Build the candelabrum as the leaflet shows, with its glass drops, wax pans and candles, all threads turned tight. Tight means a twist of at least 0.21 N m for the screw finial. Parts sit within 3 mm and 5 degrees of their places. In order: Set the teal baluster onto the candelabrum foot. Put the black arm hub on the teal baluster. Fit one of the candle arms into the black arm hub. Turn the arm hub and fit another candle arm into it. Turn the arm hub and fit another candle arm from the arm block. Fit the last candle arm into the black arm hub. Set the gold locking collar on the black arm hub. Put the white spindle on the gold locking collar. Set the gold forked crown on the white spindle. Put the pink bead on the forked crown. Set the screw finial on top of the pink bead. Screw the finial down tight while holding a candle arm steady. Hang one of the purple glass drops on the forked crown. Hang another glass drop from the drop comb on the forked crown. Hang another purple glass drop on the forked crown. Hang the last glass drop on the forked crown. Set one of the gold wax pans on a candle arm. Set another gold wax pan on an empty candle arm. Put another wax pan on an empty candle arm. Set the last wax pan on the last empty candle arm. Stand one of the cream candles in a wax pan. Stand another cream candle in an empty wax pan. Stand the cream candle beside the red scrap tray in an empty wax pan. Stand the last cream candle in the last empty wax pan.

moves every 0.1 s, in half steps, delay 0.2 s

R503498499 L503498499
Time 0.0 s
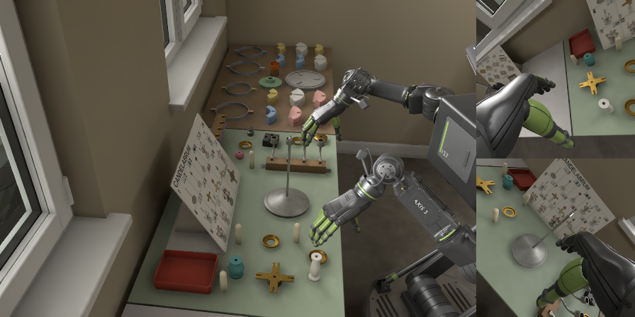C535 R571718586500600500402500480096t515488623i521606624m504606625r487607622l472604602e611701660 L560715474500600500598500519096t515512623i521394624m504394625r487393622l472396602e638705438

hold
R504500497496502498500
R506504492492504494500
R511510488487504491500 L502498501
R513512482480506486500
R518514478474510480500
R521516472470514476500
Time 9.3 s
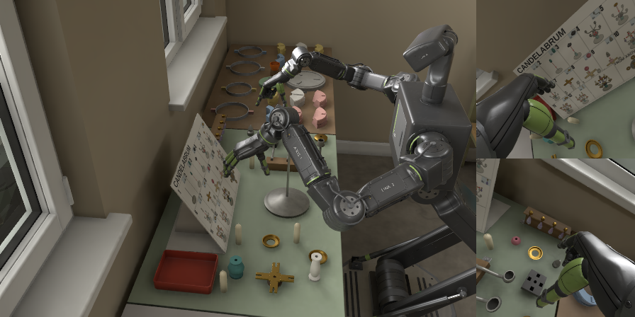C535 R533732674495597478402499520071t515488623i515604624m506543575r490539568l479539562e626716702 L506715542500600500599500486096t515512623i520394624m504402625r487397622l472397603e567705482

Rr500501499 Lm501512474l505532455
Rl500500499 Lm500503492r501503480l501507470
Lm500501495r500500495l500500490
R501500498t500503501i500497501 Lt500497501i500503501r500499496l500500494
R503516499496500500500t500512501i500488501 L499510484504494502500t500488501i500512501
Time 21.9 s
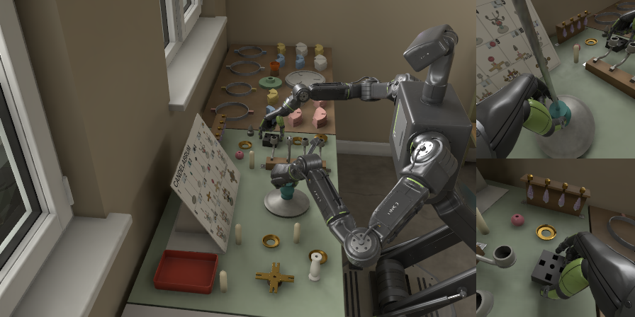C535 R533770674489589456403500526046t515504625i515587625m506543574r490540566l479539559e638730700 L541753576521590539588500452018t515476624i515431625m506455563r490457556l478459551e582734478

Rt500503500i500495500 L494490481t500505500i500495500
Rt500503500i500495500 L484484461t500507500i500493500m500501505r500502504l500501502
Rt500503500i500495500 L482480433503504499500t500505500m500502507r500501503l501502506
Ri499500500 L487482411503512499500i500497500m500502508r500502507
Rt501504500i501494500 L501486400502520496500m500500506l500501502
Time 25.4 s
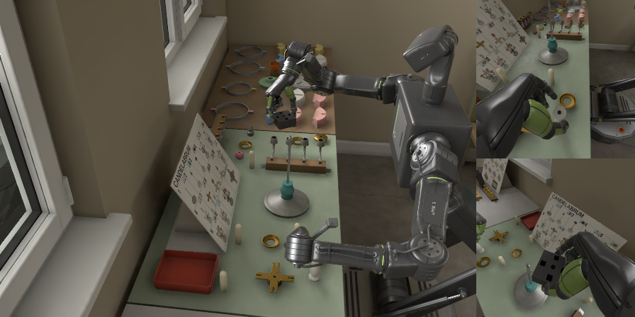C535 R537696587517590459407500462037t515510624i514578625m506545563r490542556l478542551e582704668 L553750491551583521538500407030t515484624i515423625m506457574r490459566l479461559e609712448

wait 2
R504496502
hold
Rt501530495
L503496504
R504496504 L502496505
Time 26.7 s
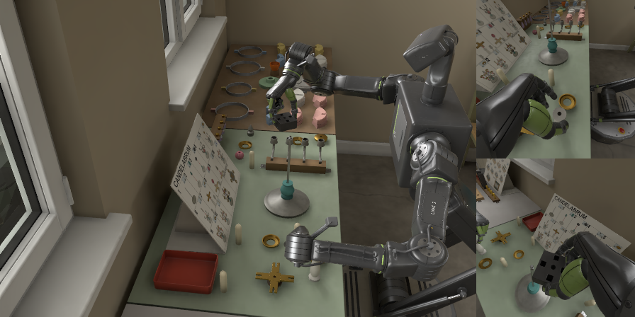C535 R537697586517590459407500462037t513510624i514578625m506545563r490542556l478542551e581704666 L553749491551583521538500407030t515484624i515423625m506457574r490459566l479461559e609712448

R520502452
R516504463
R509504482
R504506496
R504506502
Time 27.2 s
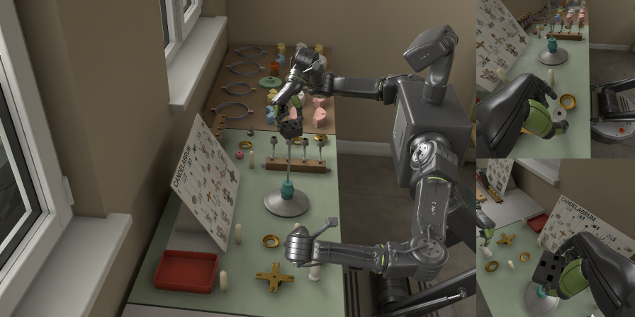C535 R541698576516590459407500463037t513510624i514578625m506545563r490542556l478542551e579704660 L553749491551583521538500407030t515484624i515423625m506457574r490459566l479461559e609712448

R503504504
R504504502
R504504502
R501504503t504530495
hold
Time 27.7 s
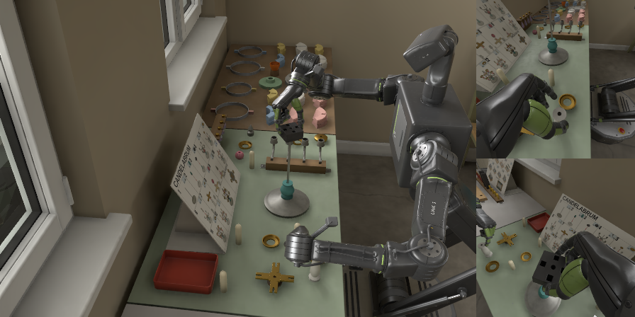C535 R541700575516590459407500463037t513510624i514578625m506545563r490542556l478542551e579705660 L553749491551583521538500407030t515484624i515423625m506457574r490459566l479461559e609712448

hold
R504496502
hold
R504500502
R504522502
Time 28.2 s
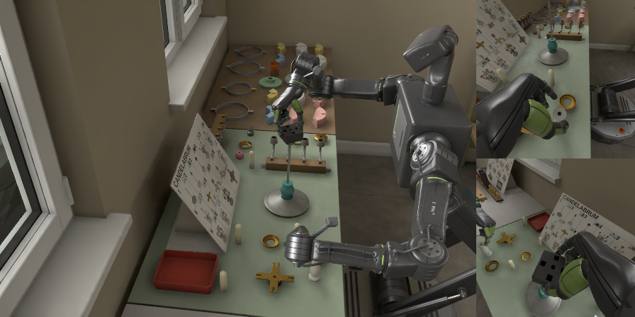C535 R541701575517590459407500463037t514510624i514578625m506545563r490542556l478542551e579706661 L553749491551583521538500407030t515484624i515423625m506457574r490459566l479461559e609712448

R503548504
R503572504
R502588501
R502596501
R504596502
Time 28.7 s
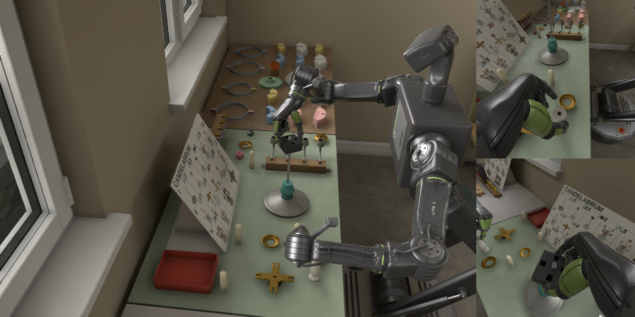C535 R541714575516590459407500463037t514510624i514578625m506545563r490542556l478542551e581713662 L553749491551583521538500407030t515484624i515423625m506457574r490459566l479461559e609712448

R504596502
R504594502
R504576502e524538510
R504556502e517524506 Le498496499
R504532502
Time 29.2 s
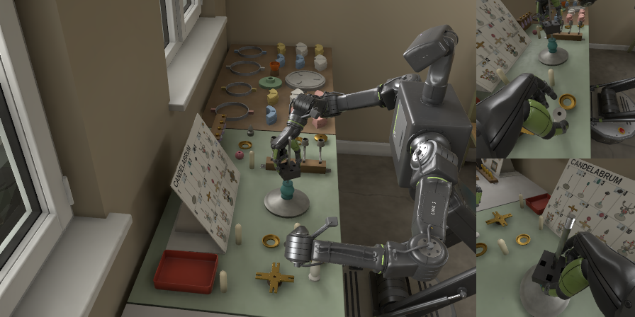C535 R541740575517589458407500463037t514510624i514578625m506545563r490542556l478542551e589729666 L553749491551583521538500407030t515484624i515423625m506457574r490459566l479461559e609712448

R502514501
hold
hold
hold
hold
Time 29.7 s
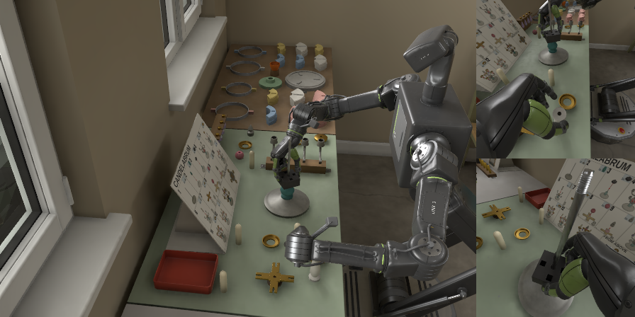C535 R541747575516589458407500463037t514510624i514578625m506545563r490542556l478542551e592733667 L553749491551583521538500407030t515484624i515423625m506457574r490459566l479461559e609711448

hold
R502496501
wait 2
Rt501516499i502485498
Rt500499500i500499500
R502496501t500498500i500502500
R501492503t500497500i500504500
R500478509t501493500i500510500m500499503r500499502l500499501
R495466522i500510500m500500506r501497503l501498505
R493466555501496503500t501498500i501506500m500500506r500498506l500499503
R495476585503488504500t501502500m500500506r500499504l501499505
R519492595506476510500t500503500m500499505r500500503l501499504
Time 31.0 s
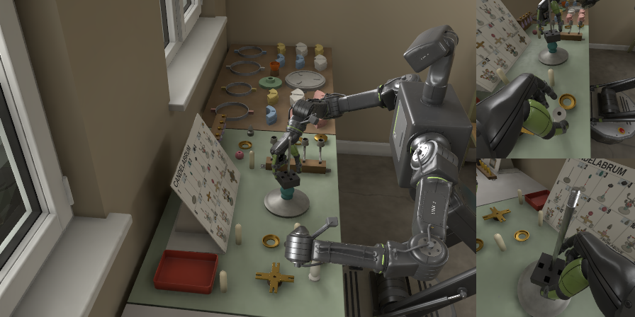C535 R541742576516589458407500463049t514502624i514588625m506544566r490541558l478541553e591731667 L553749491551583521538500407030t515484624i515423625m506457574r490459566l479461559e609711448

R548504591509466513500m500499504r500500502
R561510587511460514500r500500502l500500502
R562508585511458514500r500500502
R563510583511458514500r500500502l500500501
R565512584511458514500r500500502
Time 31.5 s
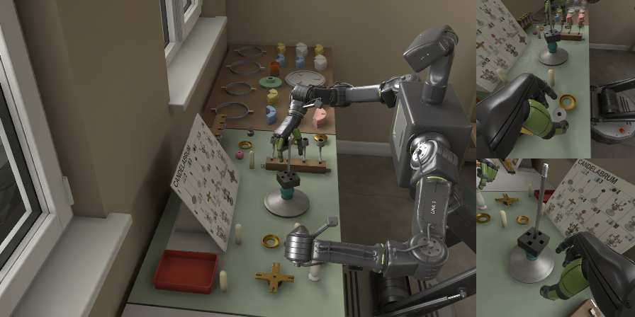C535 R548741600516593468419494442047t515504624i515590625m506543573r490540563l479539558e604727685 L553749491551583521538500407030t515484624i515423625m506457574r490459566l479461559e609711448

R564512586511456514500
R564512586512456515500
R566512587512458517500
R566512587511458514500
R564512586511458514500
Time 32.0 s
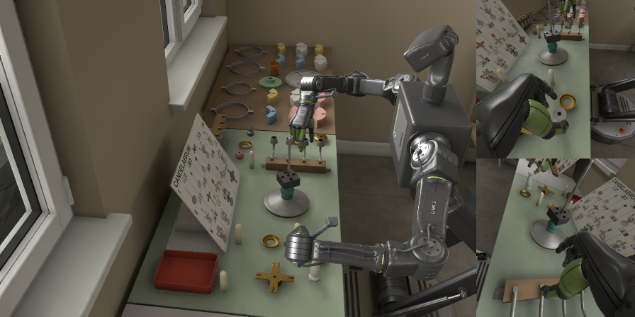C535 R564745623511598484449491415047t515504624i515590625m506543574r490540566l479539559e625722699 L553749491551583521538500407030t515484624i515423625m506457574r490459566l479461559e609711448

R562512581511460514500
R545522561508470511500 L502498501
R527528536504482504500
R512520517502492501500
R504506506502496501500
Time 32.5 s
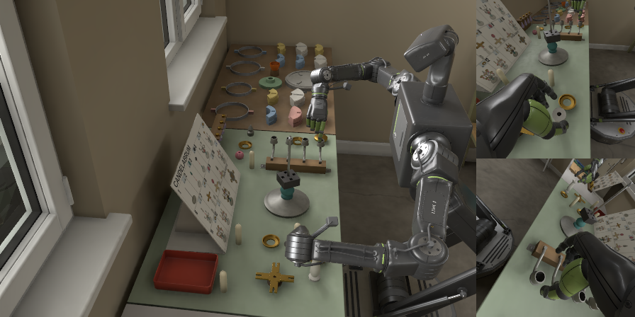C535 R579748644501600494480494402047t515504624i515590625m506543574r490540566l479539559e646711707 L553749491551583521538500407030t515484624i515423625m506457574r490459566l479461559e609711448

hold
hold
hold
R500500500
R500502500
hold
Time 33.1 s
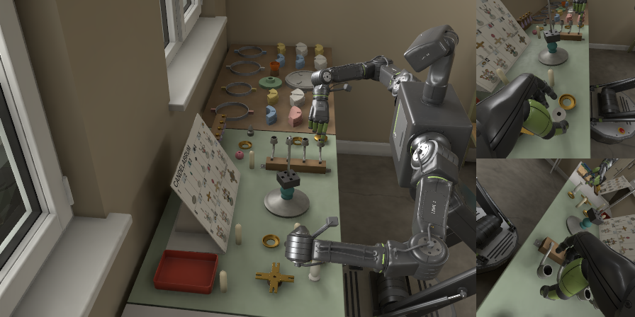C535 R581752647500600496486496401047t515504624i515590625m506543574r490540566l479539559e647710708 L553749491551583521538500407030t515484624i515423625m506457574r490459566l479461559e609711448

hold
hold
R500516500t500511500i500488500
R501532503t500512500
R501532503t500511500i500488500
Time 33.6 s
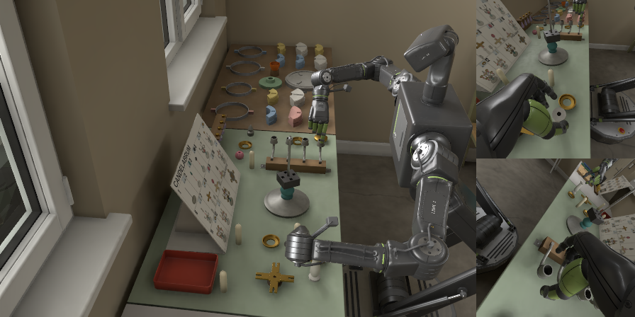C535 R581752647500600496486496401047t515504624i515589625m506543574r490540566l479539559e647710708 L553749491551583521538500407030t515484624i515423625m506457574r490459566l479461559e609711448

R502522501t500509500i500495500
R502510501t500502500i500495500
Rt500502500
R500498500
Rt501511498i501489498m500500499r500501498l500500499
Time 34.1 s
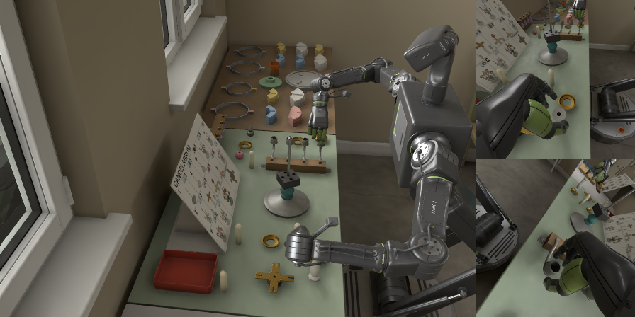C535 R581759647500600495486496401025t515518625i515574625m506543574r490540566l479539559e648711707 L553749491551583521538500407030t515484624i515423625m506457574r490459566l479461559e609711448

Rt500503500i500497500m500501501r500501500l501500500
Rt500503500i499497500r500500501
R500500500t500502501i499498501l500500501
hold
Rt500504500i500495500
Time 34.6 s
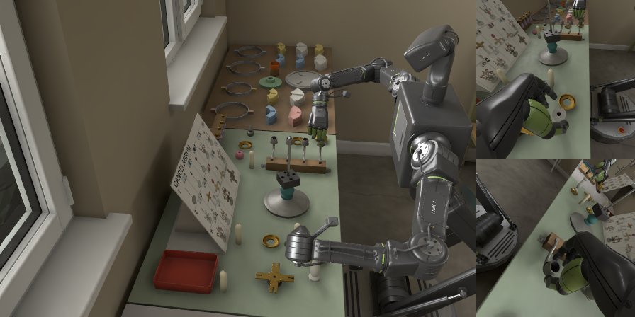C535 R581759647500600496486496401018t515523624i515569625m506544574r490540566l479539559e648711707 L553749491551583521538500407030t515484624i515423625m506457574r490459566l479461559e609711448

Rt500501500i501494500
Ri501494500
Rt500509498i501492498m500500499r500500499l501500499
R502500501t501517496i502486495m500500497r500500497l501500497
Rt502524493i503480492
Rm500500497r500500497l501500497
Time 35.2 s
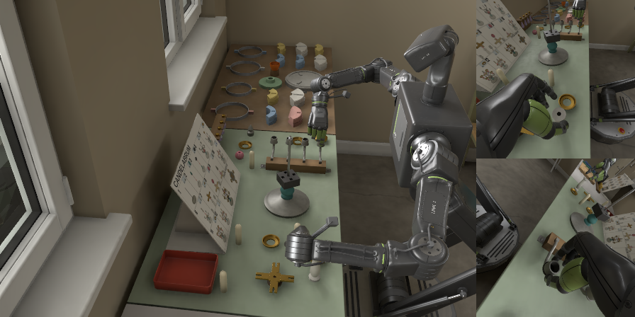C535 R581759647500600495486495401013t515525625i515564626m506544574r490540566l479539560e648712707 L553749491551583521538500407030t515484624i515423625m506457574r490459566l479461559e609711448

R502496501t502523492i503479492m500500497r500500497l500500498
R502494501t502523493i504479492m500500497r500500497l500500498
R502486501m500500497r500500497l500500498
R501476503
R501464503m500500497r500501497l500501498
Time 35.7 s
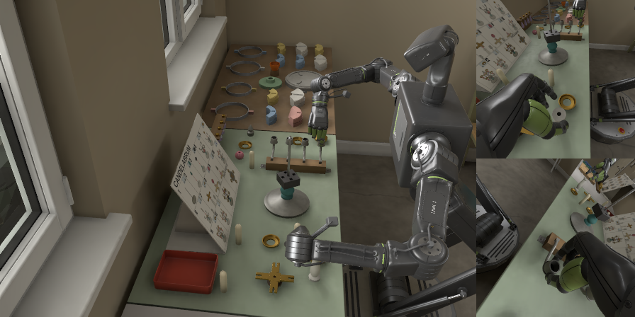C535 R581759647500600496486496401011t515528624i515563625m506544570r490540561l479539556e648711707 L553749491551583521538500407030t515484624i515423625m506457574r490459566l479461559e609711448

R501456498500502500500
R499462479500512500500t502521493m500500497r500501498l500501498
R497468453503524499500
R494464428503534499500m500500497r499501499l500501498
R493458411504544502500e453516492
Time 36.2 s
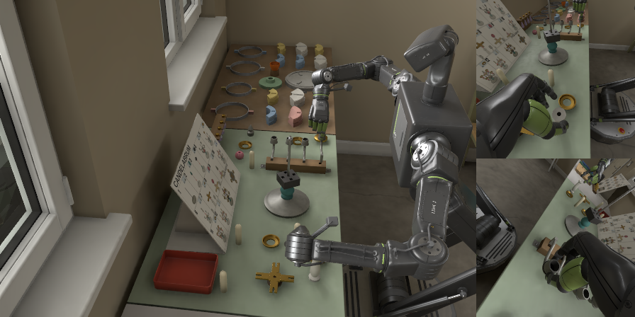C535 R581750646499600496482496402011t515528624i517564626m506544566r490541558l479540553e647710708 L553749492551583521538500407030t515484624i515423625m506457574r490459566l479461559e609711448

R493454402504548502500
R492454400502550501500m500501500r500501499
R491454402502550501500
R491454402504552502500
R491452402504552502500
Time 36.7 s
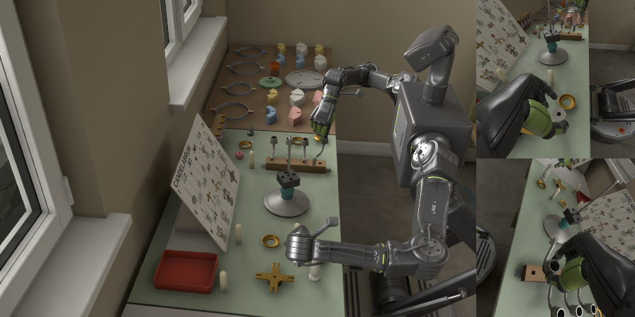C535 R579739622499600501446500416011t515528624i517564626m506545563r490542557l478541551e630716703 L553749491551584521538500407030t515484624i515423625m506457574r490459566l479461559e609711448

R493452402502550501500
R494452401503550499500e360424373
R492458404503548499500e391386380
R475478425502534501500t503521493r500501499e437400417
R462500452499518502500e472434457
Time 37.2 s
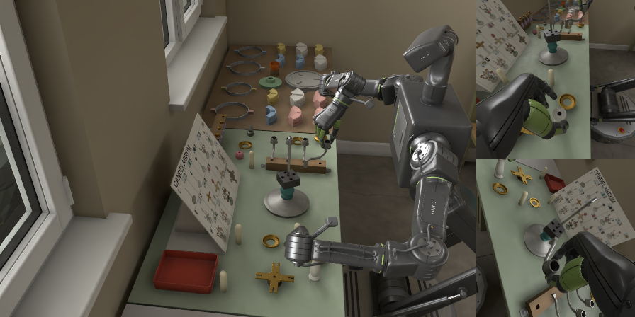C535 R576727596500600505414502449011t515528624i517564626m506545563r490542556l478541551e588710676 L553749491551583521538500407030t515484624i515423625m506457574r490459566l479461559e609711448

R469508478499508502500e491468487
R485510495e499484497
R496508500e501496503
R501506503e502500501
hold
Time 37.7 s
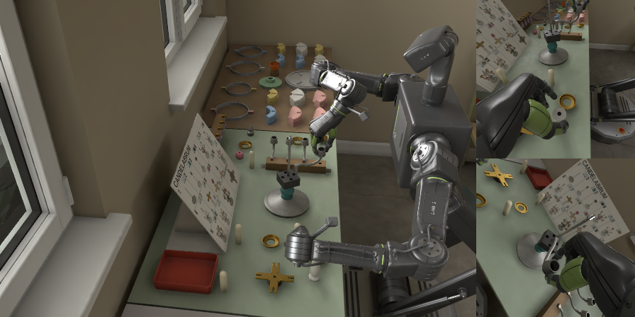C535 R570726583500600507407503465011t516528624i517564626m506545563r490543556l478541551e580694664 L553749491551583521538500407030t515484624i515423625m506457574r490459566l479461559e609711448

R502500501
R502498501
hold
hold
Rt504521493
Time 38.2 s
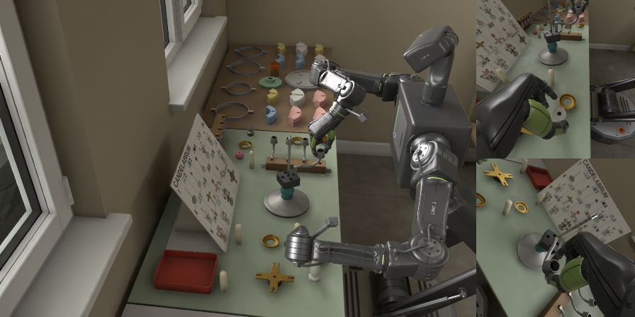C535 R569728583500600507407502464011t516528624i517564626m506545563r490543556l478541551e580694664 L553749491551583521538500407030t515484624i515423625m506457574r490459566l479461559e609711448

hold
R504498504
hold
hold
hold
R501496503502494501500
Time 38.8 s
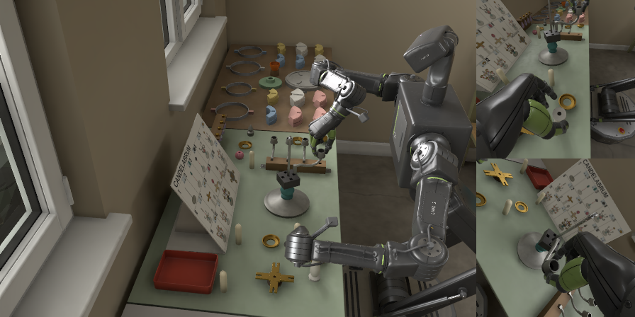C535 R569728584500600507407502464011t518528624i517564626m506545563r490543556l478541551e580694665 L553749491551583521538500407030t515484624i515423625m506457574r490459566l479461559e609712448

R501496507503488504500
R501500507t500521493
R503506504
R504506502
R502504501
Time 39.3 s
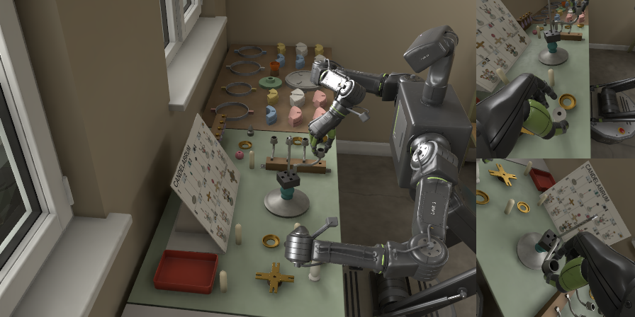C535 R569728584498600508409502459011t518528624i517564626m506545563r490543556l478541551e581694666 L553749491551583521538500407030t515484624i515423625m506457574r490459566l479461559e609712448

R502504501
R502504501
R502504501
R502504501
R503506504497498501500
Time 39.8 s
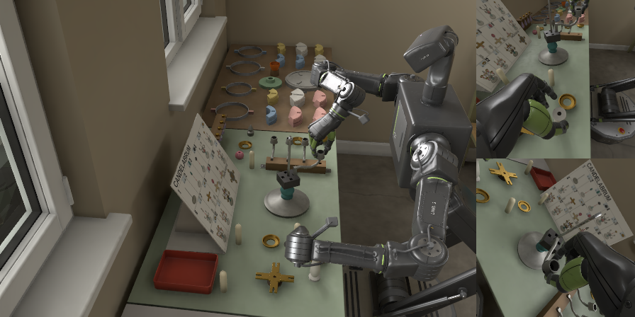C535 R569730584498600508409502460011t517528624i517564626m506545563r490543556l478541551e581695666 L553749491551583521538500407030t515484624i515423625m506457574r490459566l479461559e609712448

R502508505494498499500
R502504505496500500500
hold
hold
hold
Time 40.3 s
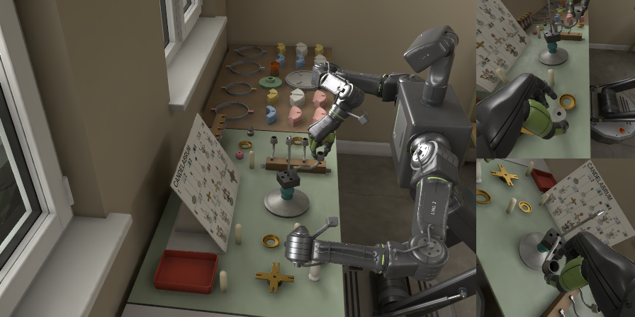C535 R569731585498600505409500459012t517528624i517563625m506545563r490543556l478541551e582698668 L553749491551583521538500407030t515484624i515423625m506457574r490459566l479461559e609712448

R501492503
R501484503
R501478503
R504478502
R504486502
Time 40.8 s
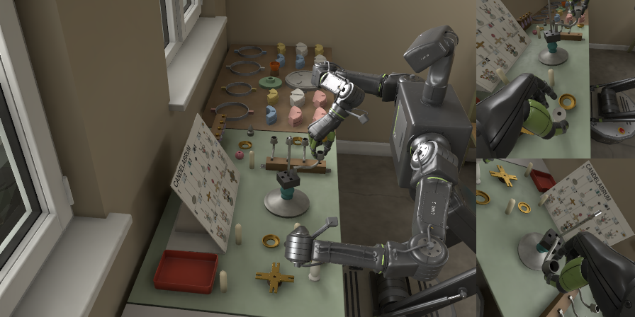C535 R569731585498600505409500459012t517528624i517563625m506545563r490543556l478541551e582697668 L553749491551583521538500407030t515484624i515423625m506457574r490459566l479461559e609712448

hold
hold
R502498501
hold
R503500499504504497500
R503500499506508496500
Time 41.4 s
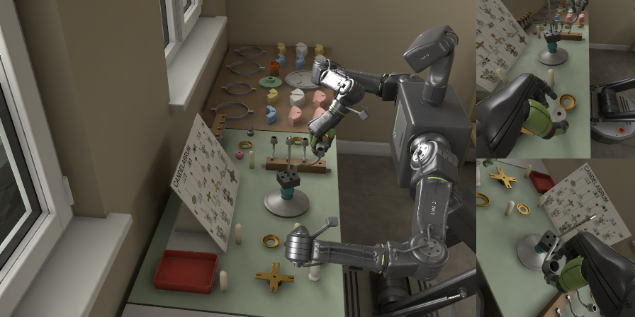C535 R569727585498600505409500459012t517528624i517563625m506545563r490543556l478541551e582695668 L553749491551583521538500407030t515484624i515423625m506457574r490459566l479461559e609712448

R503502499
R502506501
R502506501
R501506503
R502504501
